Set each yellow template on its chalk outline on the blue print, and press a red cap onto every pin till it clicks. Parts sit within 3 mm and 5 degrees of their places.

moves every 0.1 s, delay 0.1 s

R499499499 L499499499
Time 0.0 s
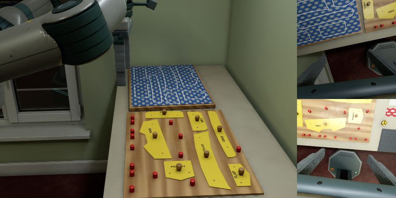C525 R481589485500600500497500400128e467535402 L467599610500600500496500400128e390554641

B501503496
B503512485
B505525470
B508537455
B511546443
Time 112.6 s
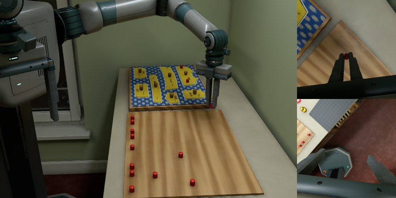C525 R433589409500600500420500440128e365546363 L561650561500600499582499443014e513559629

L475499587501495500500
L474499587500494500500
L474499587500494500500
L474499588501494501500
L474499587501494501500
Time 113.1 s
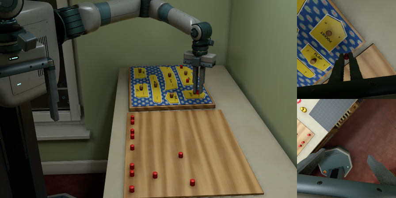C525 R433588409500600500420500440128e365546363 L552651595500600499586499450014e492566654

L474499587501494500500e440526534
L475499587501494500500
L474499587501494500500
L474500587501494500500
L474499587501494500500e451519516
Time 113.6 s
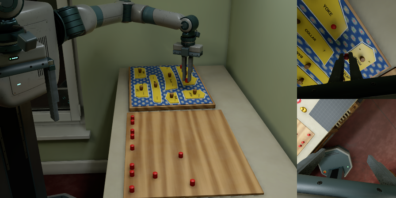C525 R433588409500600500420500440128e365546363 L543650630500600499590500457014e468576669

L474499587501495500500e457518512
L474499587501495500500
L474499587501494500500
L474500587501494500500
L475500585501494500500e479504504
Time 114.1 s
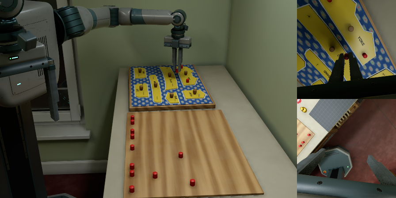C525 R433588409500600500420500440128e366546363 L535651664500600499593500463014e450583674

L476501581501495500500e486502503
L479503571501496500500e492504501
L482505559501497500500e495502500
L488508542
L492510527
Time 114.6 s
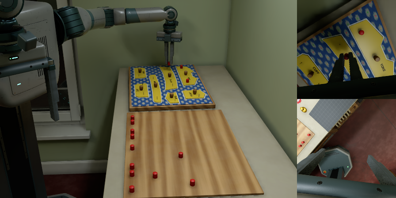C525 R433588409500600500420500440128e366546363 L526652694500600499595500470014e444584676

L496508514
hold
hold
hold
hold
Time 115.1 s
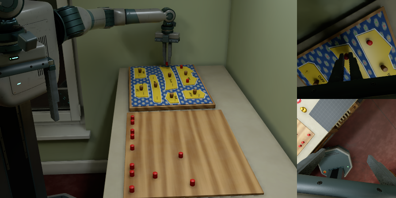C525 R433588409500600500420500439128e366546363 L525655701500600500596500470014e444584676

hold
hold
L499498498
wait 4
L498502500
L498506500
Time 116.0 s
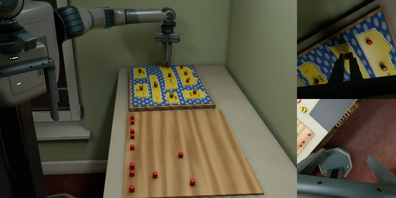C525 R433588409500600500420500440128e366546363 L525655701500600500595500470014e444584676

L498509499
L499510499
L500510499
L499508500
L499506500
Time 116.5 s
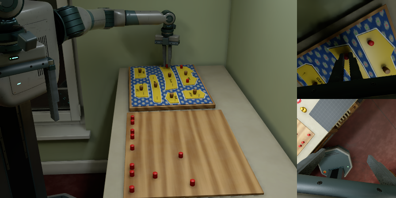C525 R433588409500600500420500439128e366546363 L525659701500600500596500470014e444585675

L499502500500500500510
L499500499500500500508
hold
hold
L499498500
L499493500
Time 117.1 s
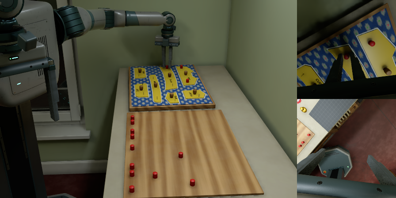C525 R433588409500600500420500439128e366546363 L525660701500600500596500470022e444585675

L499488501
L499487501
hold
hold
L499497499
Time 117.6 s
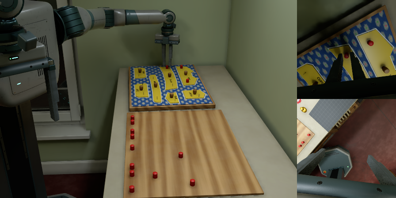C525 R433588409500600500420500440128e366546363 L525657701500600500596500470022e444584675

hold
L499498499500500500478
hold
hold
hold
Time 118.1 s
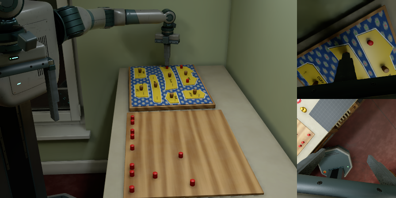C525 R433588409500600500420500439128e366546363 L525657701499600500595500470000e444584676

L499501500
L499505500
L499509500
L498511500
L498514500
L498517500
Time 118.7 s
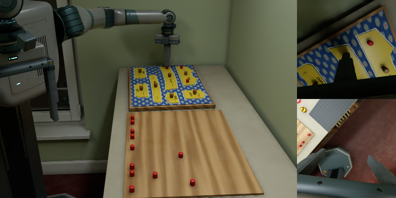C525 R432589409500600500420500440128e366546363 L525657701500600500595500470000e445584675

L498517501
hold
hold
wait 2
L498509501
L498500500499500500524
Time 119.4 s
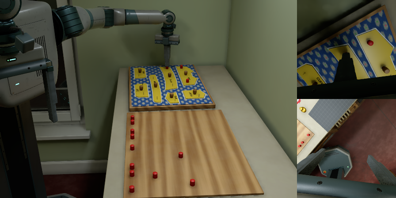C525 R432589408500600500420500439128e366546363 L525658701500600501595500470000e445584675

L498492495e493503501
L498484486499501500500
L499481469499503500500
L499481451500505500500
L500487433500508500500
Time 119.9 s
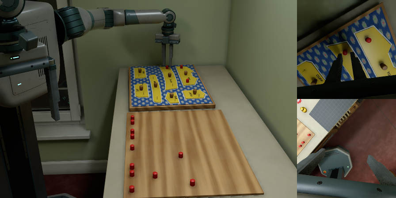C525 R433588409500600499420500440128e366546363 L525655698500600500595500469024e443585676

L500492421500510500500e495503500
L500496413499512500500e499502500
L500498409499513500500e505502499
L500499408499514500500e514499498
L500499407499514500500e521496497
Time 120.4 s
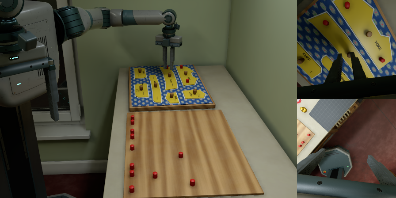C525 R433588409500600500420500439128e366546363 L525652668500600501590500457024e440585676

L500499407499514500500e529495495
L500499407499514500500e537491493
L500499407499514501500e545486491
L500499407499514501500e553483487
L500499406499514501500e560479483
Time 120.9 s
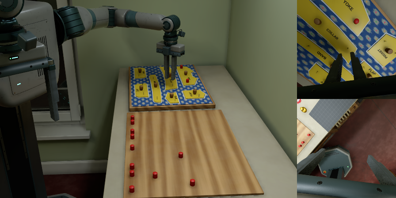C525 R433588409500600500420500439128e366546363 L525652633500600501581500441024e451582674

L500499406498514500500
L501499406498514500500
L500500407499515500500
L500500407499514500500
L500500407499514500500e579468444
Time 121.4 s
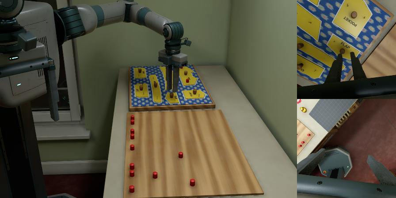C525 R433588409500600500420500440128e366546363 L525652597500600501568500427024e476573665

L500500407499514500500e578468437
L500499406499514500500e576469427
L500499406499514500500e571474420
L501499406499514500500e565478414
L501499407499514500500e557482412
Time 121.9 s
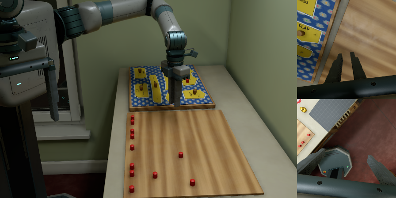C525 R433589409500600500420500439128e366546363 L525652561500600501553501415024e506561640

L500499407499514500500e550486408
L500499408499514500500e542491407
L500500408499514500500e534492409
L500501410499513500500
L500503414499512500500
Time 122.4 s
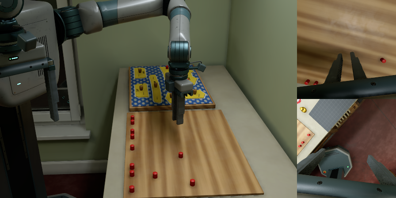C525 R433589409500600500420500439128e365546363 L525652525500600501537501407024e525555604

L500506423499510500500
L500509436499508500500
L500513455
L500515472499503499500e503510471
L499512487e501506483
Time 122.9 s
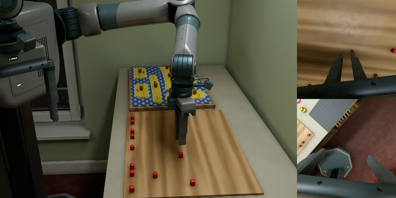C525 R432589408500600500420500439128e365546363 L525654496500600501524501403024e530557575

hold
L500502499
L500500500499500500500
hold
hold
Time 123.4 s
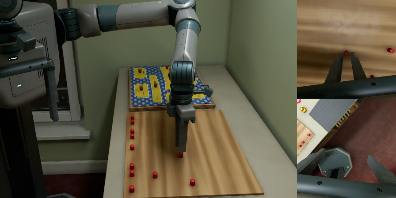C525 R432589409500600500420500440128e365547363 L525658492500600500523500403024e530558571

hold
hold
L500499502
hold
hold
hold
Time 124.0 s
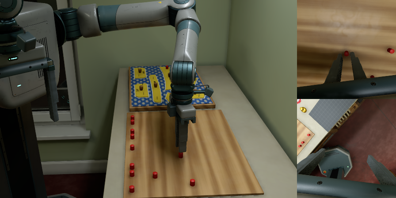C525 R432589409500600500420500440128e365547363 L525658493500600500523500403024e530558571

hold
L500506501
L500512501
L500517501
L500516501
L499513501
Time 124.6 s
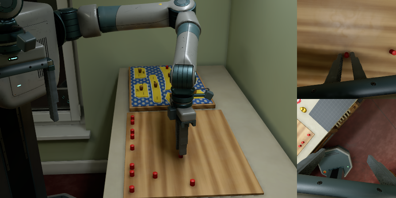C525 R432589409500600500420500439128e365547363 L525661493500600500523500403024e530560571

L499509501
hold
L499502501500501500476
hold
hold
